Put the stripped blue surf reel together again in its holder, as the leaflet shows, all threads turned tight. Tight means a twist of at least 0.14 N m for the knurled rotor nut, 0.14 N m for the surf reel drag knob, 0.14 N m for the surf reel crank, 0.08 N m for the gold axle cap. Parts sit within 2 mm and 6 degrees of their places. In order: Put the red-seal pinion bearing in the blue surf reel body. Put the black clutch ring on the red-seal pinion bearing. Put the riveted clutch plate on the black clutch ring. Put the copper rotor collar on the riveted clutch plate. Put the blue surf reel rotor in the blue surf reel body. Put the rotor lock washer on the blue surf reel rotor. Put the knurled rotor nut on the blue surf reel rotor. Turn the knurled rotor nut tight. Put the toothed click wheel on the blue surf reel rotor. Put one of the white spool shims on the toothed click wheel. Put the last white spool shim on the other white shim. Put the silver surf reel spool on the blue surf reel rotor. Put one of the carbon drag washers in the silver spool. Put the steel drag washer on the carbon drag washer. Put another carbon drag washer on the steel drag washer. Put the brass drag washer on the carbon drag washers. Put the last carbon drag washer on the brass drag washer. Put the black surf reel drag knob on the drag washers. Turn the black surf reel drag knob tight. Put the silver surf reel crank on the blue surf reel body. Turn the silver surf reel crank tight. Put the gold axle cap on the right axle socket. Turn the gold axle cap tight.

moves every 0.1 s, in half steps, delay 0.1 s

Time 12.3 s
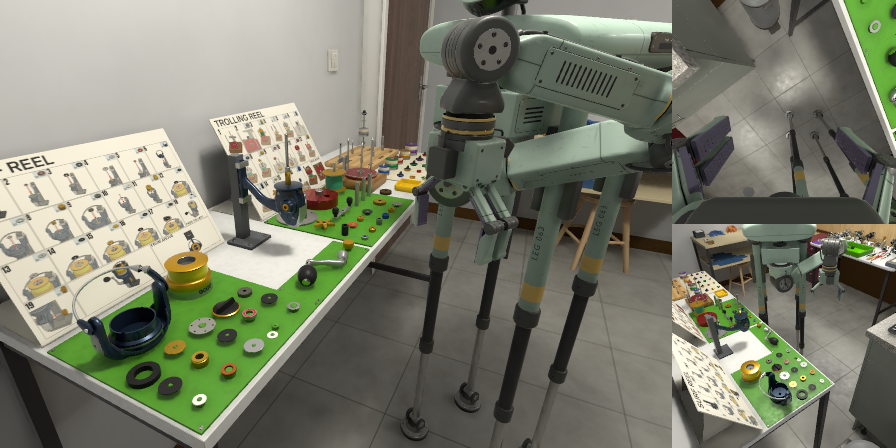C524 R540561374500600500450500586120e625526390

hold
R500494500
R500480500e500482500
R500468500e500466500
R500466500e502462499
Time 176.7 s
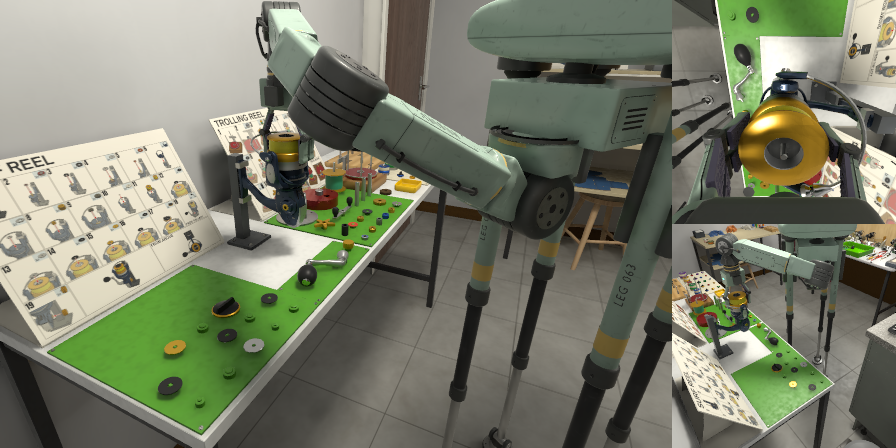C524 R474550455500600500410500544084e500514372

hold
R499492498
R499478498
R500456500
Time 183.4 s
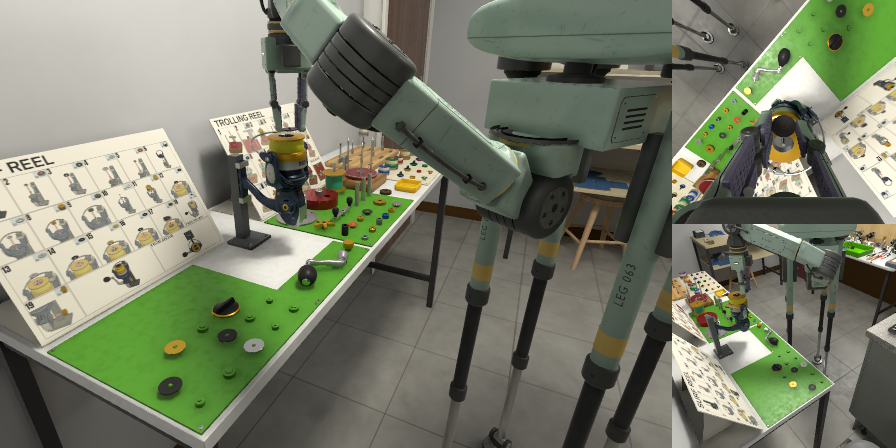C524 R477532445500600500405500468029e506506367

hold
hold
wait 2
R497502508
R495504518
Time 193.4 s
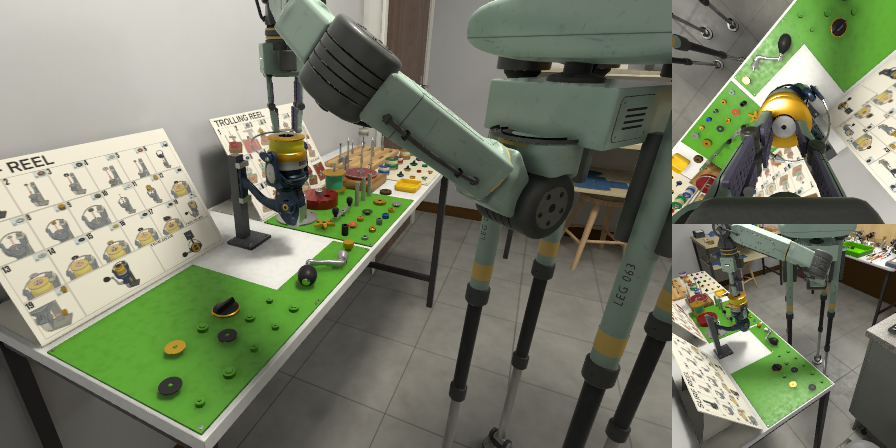C524 R474534454500600500405500468030e503506375

hold
hold
R500504500500500500510
R500504500500500500505
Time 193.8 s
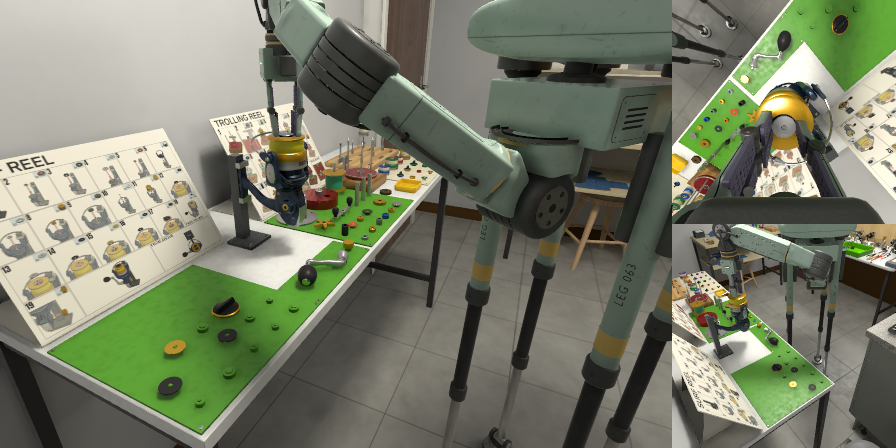C524 R474536454500600500405500468030e503506375

hold
hold
R500502500
R499492498
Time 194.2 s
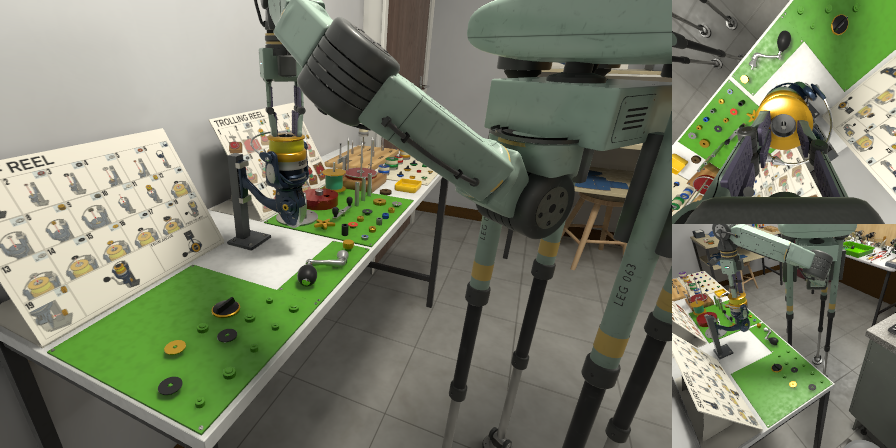C524 R474536454499600500405500468034e503506375

R499480494500500500504
R496478473
R489484448
R482494418
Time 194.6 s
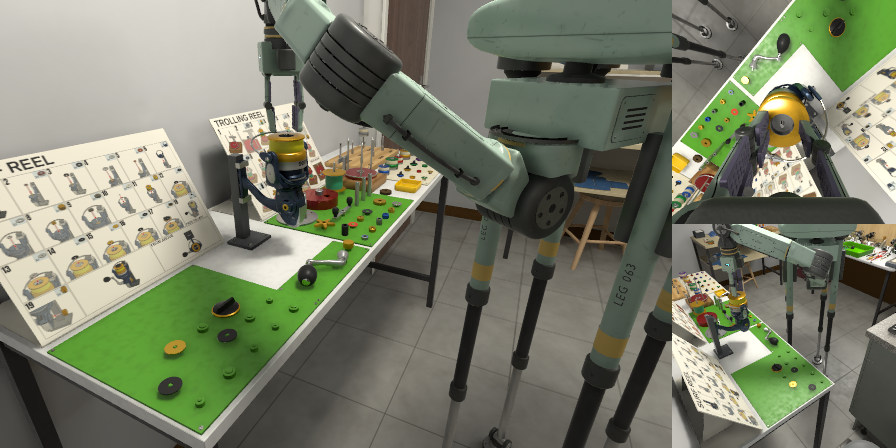C524 R473533452499600500405499468039e504505374

R478504400
R475522393
R475542397
R477564407
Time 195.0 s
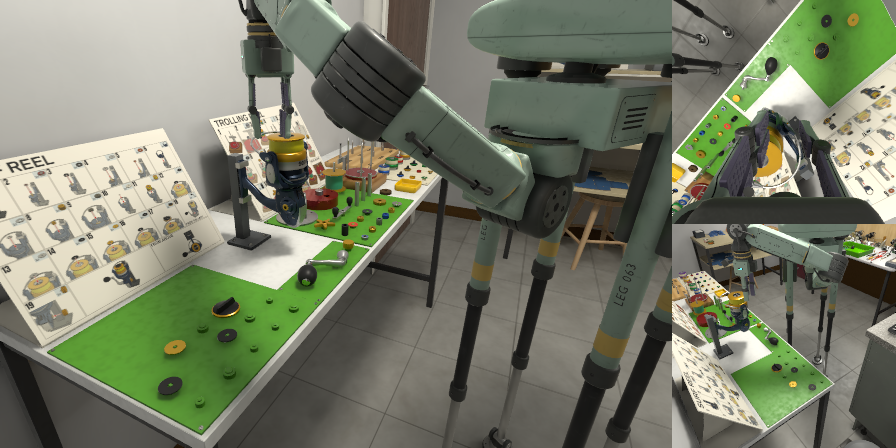C524 R469534432499600501405500468039e508509359

R478578415
R478584420
R479586422e530540442
R479584422e539526447
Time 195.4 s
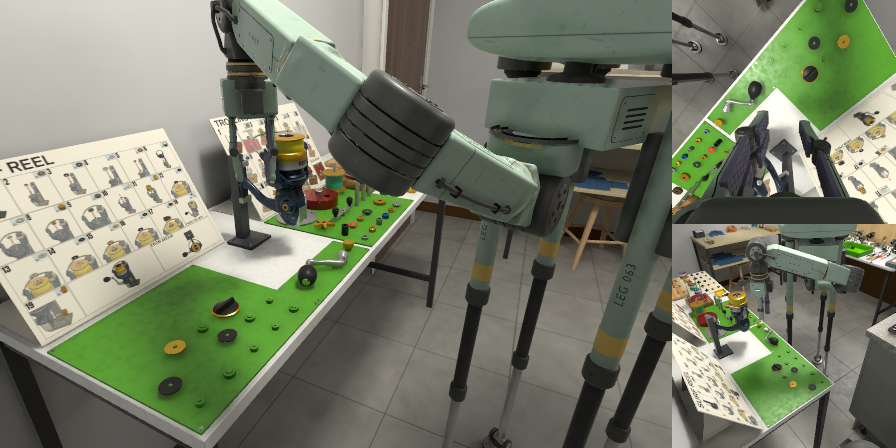C524 R463550413500600500405500468039e513520344

R480582423e535532453
R480584423
R479584422
R480586423
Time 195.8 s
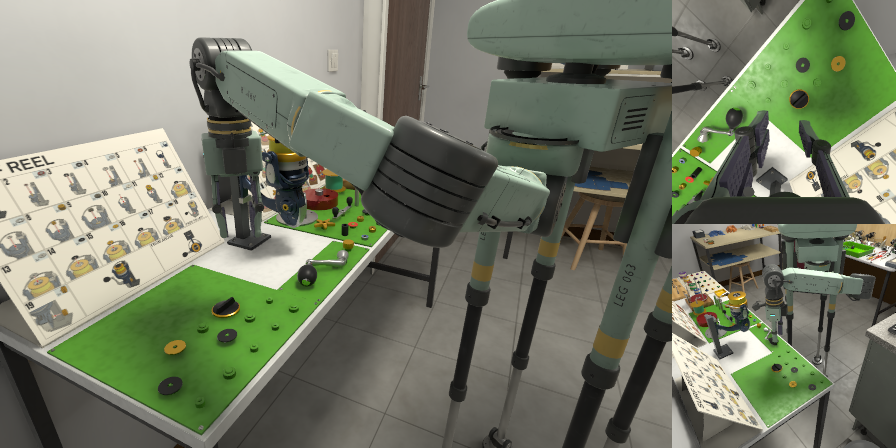C524 R459568396500600500405500468039e520528333

R483586426
R491582438
R500574452
R504554470
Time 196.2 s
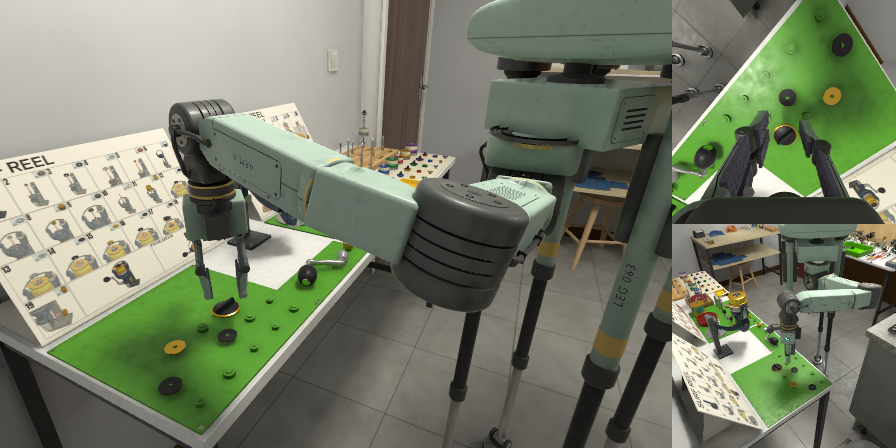C524 R455587381500600500405500468039e526539326

R504530485
R501516493
R501508497
R501504497
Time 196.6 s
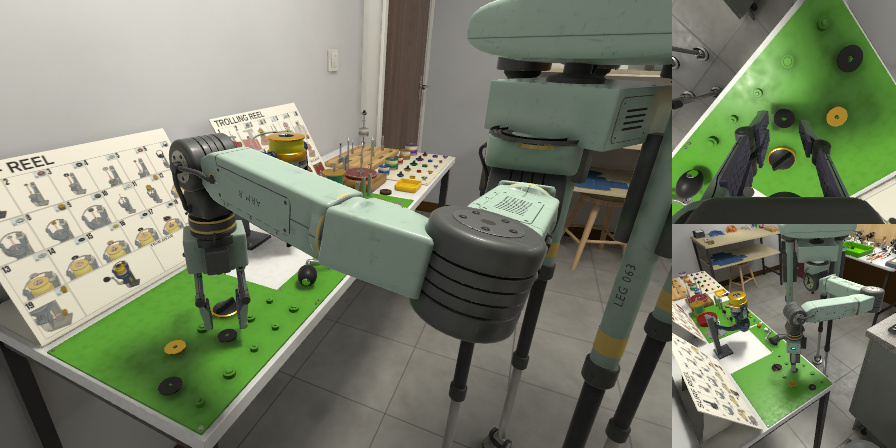C524 R456595376500600500405500468039e529543323

hold
R500500500
hold
hold
R500512500
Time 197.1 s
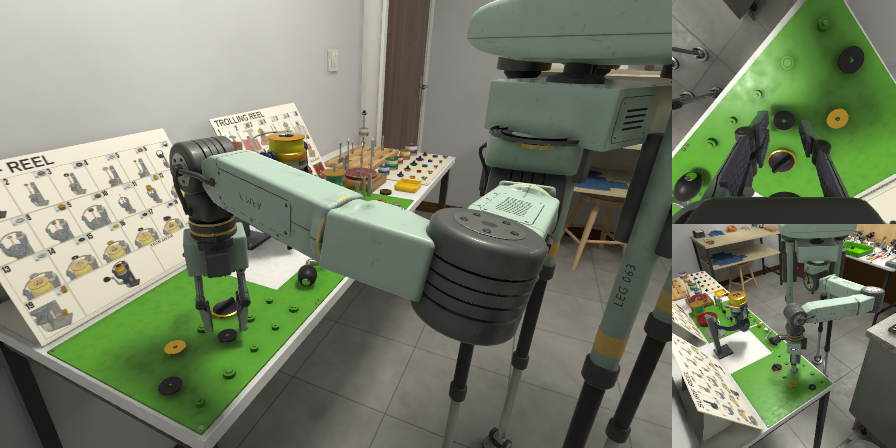C524 R456596376500600500405500468039e529544323

R500522500
R498526501
R498522501
R500514500
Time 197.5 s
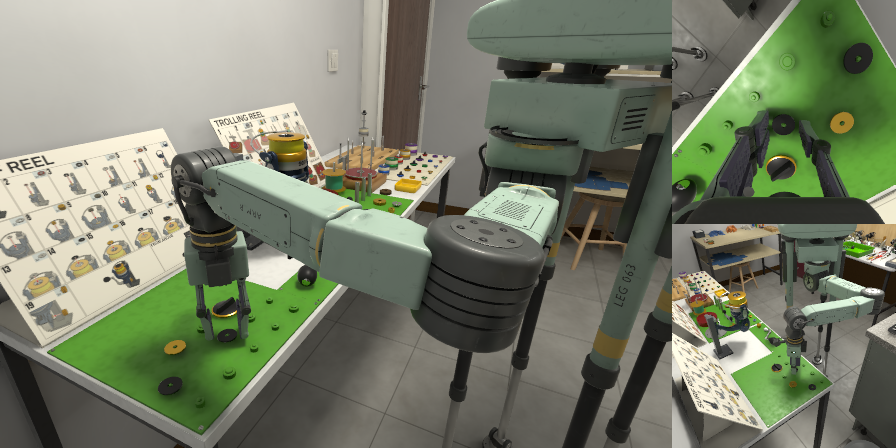C524 R456600376500600500405500468039e529545323

hold
hold
R500500500500500500486
hold
hold
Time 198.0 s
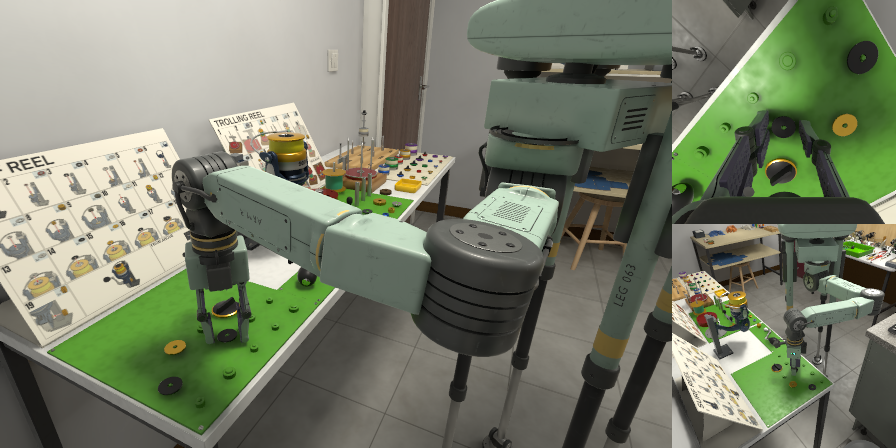C524 R456601376500600500405500468038e529546323

hold
hold
hold
hold
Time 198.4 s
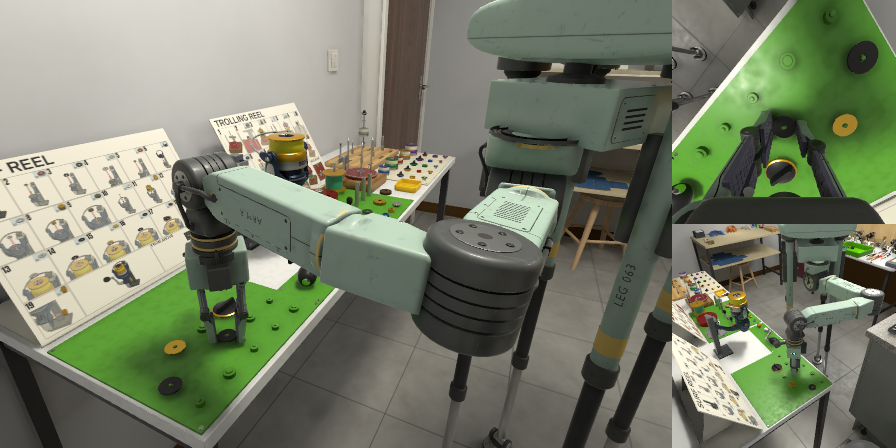C524 R456601376500600500405500468030e529546323

hold
R500488500
R501472502
R502448504
R502430510
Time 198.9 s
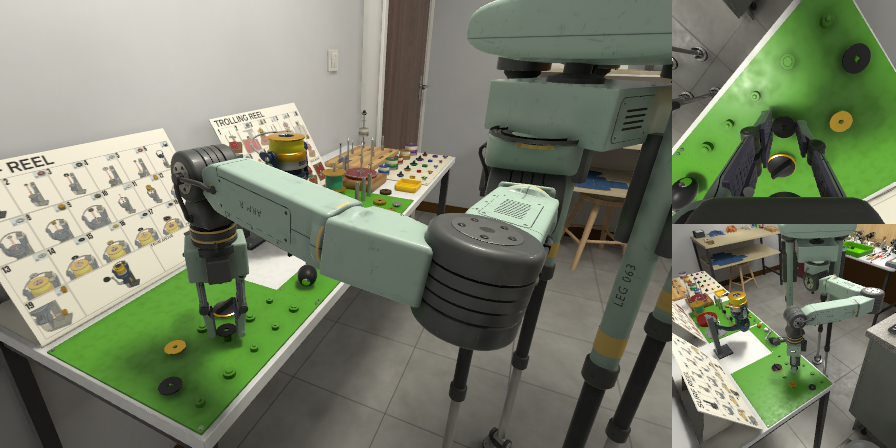C524 R456597376500600500405500468030e529545323

R507418530
R515418552
R519420566
R520418572
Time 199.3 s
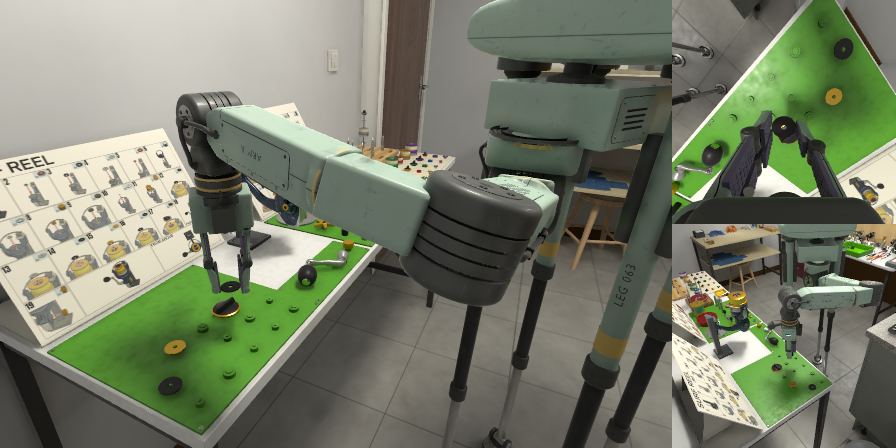C524 R458580384499600500405499468030e527536326

R521418574
R521420574
R521418574
R522420571
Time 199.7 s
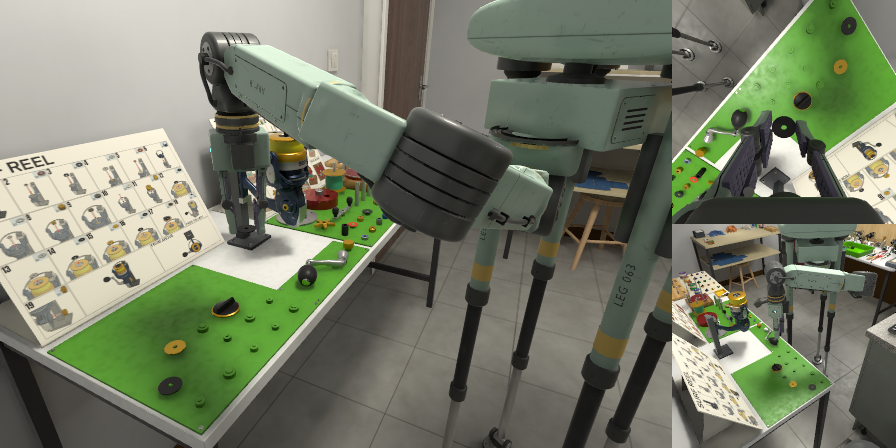C524 R463562400499600500405499468030e522525333

R523418573
R521420574
R522422576
R521430578
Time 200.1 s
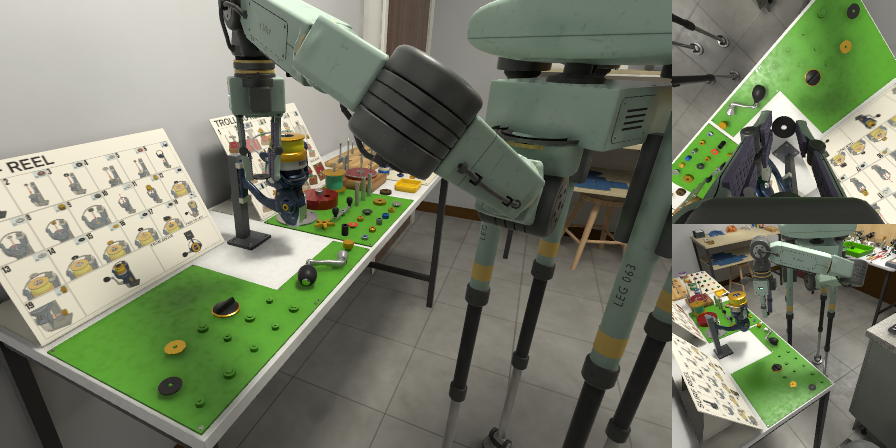C524 R468545416499600500405499468030e517514344

R524440586
R526454594e472470568
R526472589e460496565
R523486578e462506555
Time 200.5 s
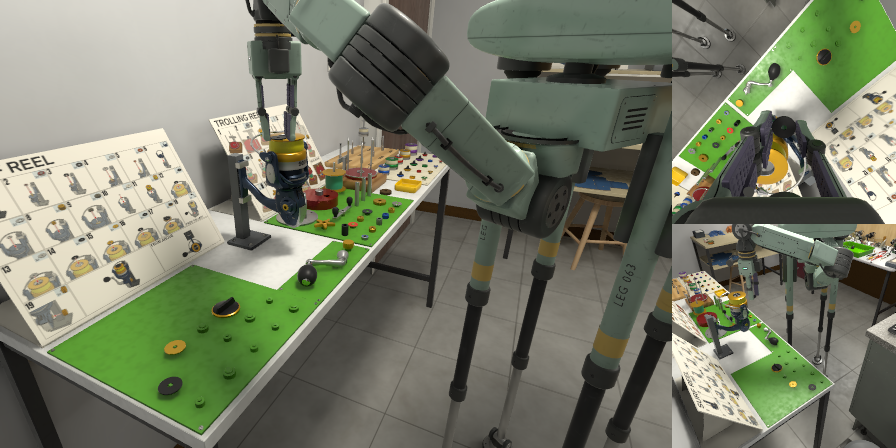C524 R473532435500600500405499468030e512505358

R515498552
R510500531
R504500514
R501500506
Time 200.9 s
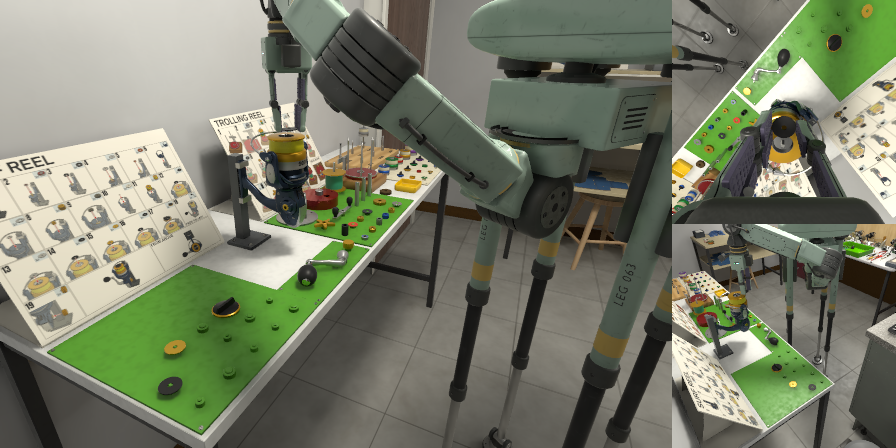C524 R477532445500600500405500468030e507505367

R500502504
hold
hold
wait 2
R495502513
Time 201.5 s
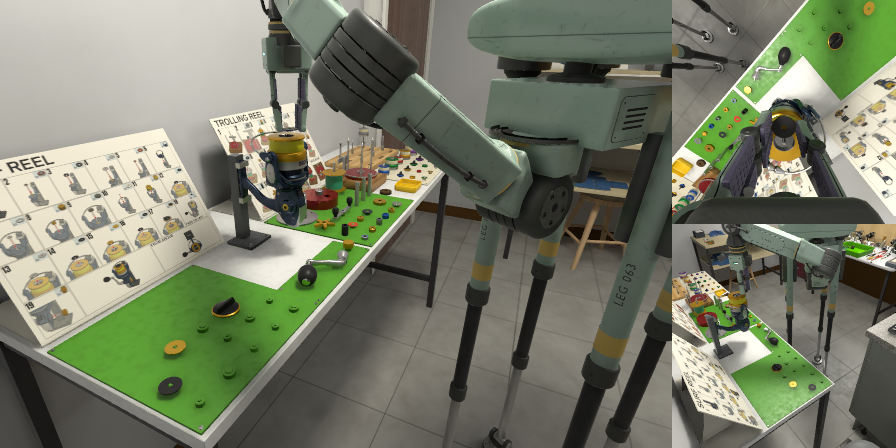C524 R477532446500600500405500468030e507505367

R489504529
R487508539
R486512542
R490518527
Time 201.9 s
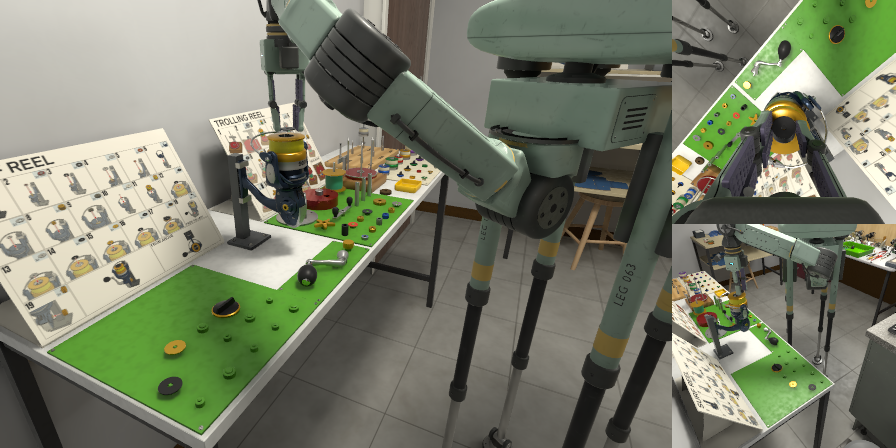C524 R475533451500600500405500468030e505505372

R496520511
R500514500
hold
hold
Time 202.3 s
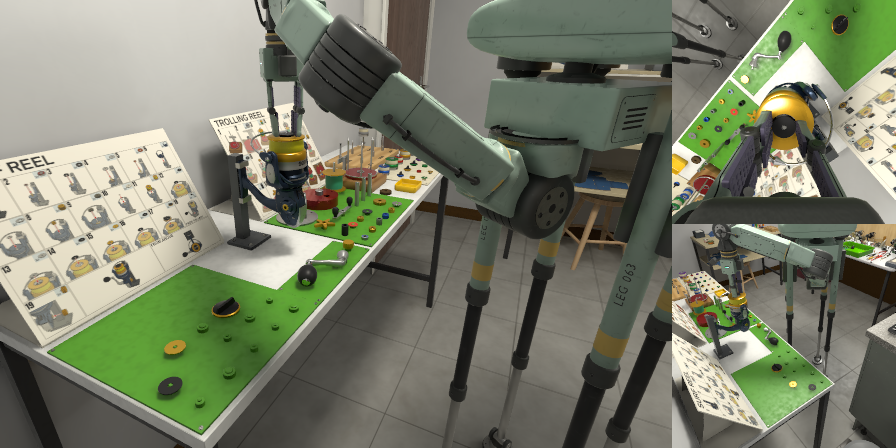C524 R474536454500600500405500468030e503506375

R500502500500500500510
R500502500500500500505
hold
hold
